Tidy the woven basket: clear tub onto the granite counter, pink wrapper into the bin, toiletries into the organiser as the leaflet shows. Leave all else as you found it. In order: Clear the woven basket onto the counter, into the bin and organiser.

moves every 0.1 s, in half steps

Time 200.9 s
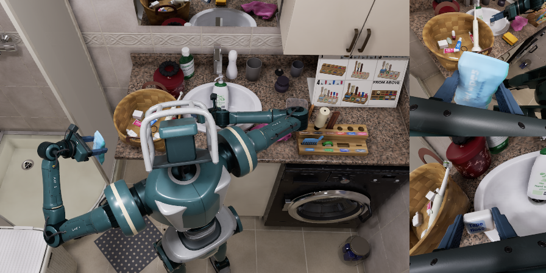C557 R488837499449561561584521550051e589792455 L393802434560562550564500423061e364817350

R506492503516482498500e519532456
R507492505516484498500e517528458
R511492505518482498500e519512460
R518492502523478497500e525496457
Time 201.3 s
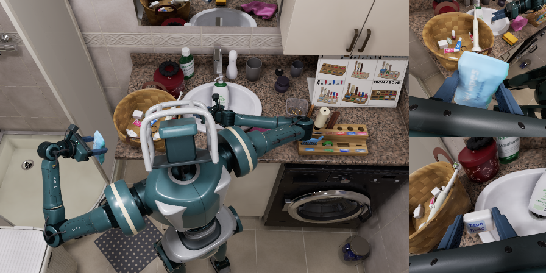C557 R490835499441554561576512564051e593796446 L393802434560562550564500423061e364817350

R522492501523474497500e528486453
R534490504521482496500e527492445
R551490510514498498500e522510432
R571490512508512499500e518528412
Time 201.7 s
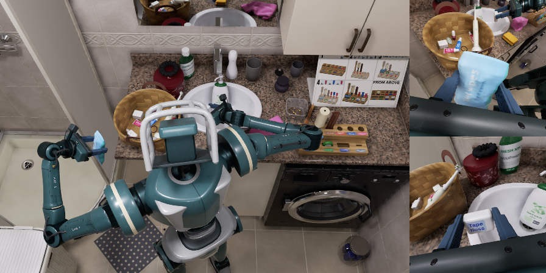C557 R499833501437547562571501571051e599795435 L393802434560562550564500423061e364817350

R587490514504522498500e512540397
R599492512502526500500e503542388
R610494507500528500500e496536383
R616494504500528500500e487528386
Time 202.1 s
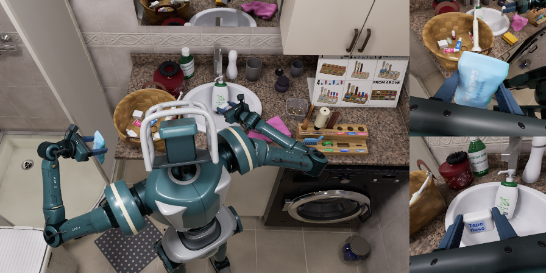C557 R522831503450547573583500556051e601803411 L393802434560562550564500423061e364817350

R615494499500528500500e478526395
R613496495500528500500e467530404
R612496489500528500500e458536411
R609494482500526500500e451540416
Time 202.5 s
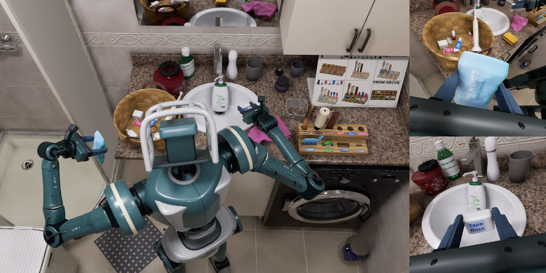C557 R546830501466547582593501538051e595808389 L393802434560562550564500423061e364817350

R604494474502526498500e441542423
R599494465506524499500e431540421
R594494455512522501500e420538422
R589494444514518502500e412534425
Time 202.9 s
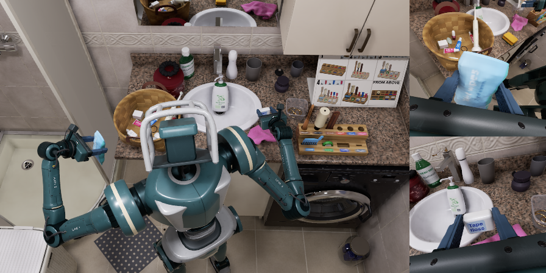C557 R568829492481542589598500521051e581817372 L393802434560562550564500423061e364817350

R586494436516518502500e401536434
R581494429516518500500e393540449
R579494425516518500500e398534462
R577494424516516502500e419516468
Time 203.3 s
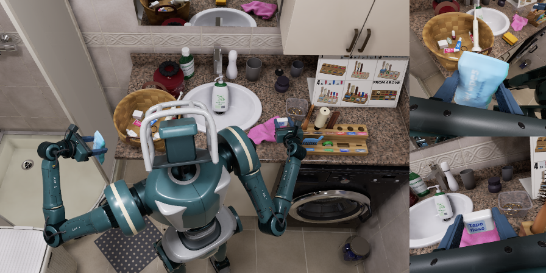C557 R585828477492532595600499508051e559824359 L393802434560562550564500423061e364817350

R579494427516516502500e441502475
R587494432516516500500e466498482
R591496442514514500500
R596496457510510501500e510514517
